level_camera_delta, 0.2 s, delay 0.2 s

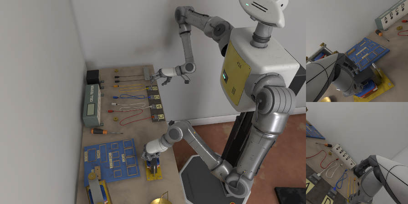R 32 976 1146, -52 84 14, -85 -50 -16, 71, tips 12 8 134, 25 94 136, 7 94 136, -11 44 72. L -2 1015 620, -1 100 1, 99 1 16, 25, tips 15 -29 134, 26 -70 135, 7 -71 135, -11 -47 60. Base. Camera 1109, 0 71 70, 100 0 0

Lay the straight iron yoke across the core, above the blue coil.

R500500500t500499500m500500500r500500500 L500501500500500500503t500501500i500498500m500498500r500501500 B500500500
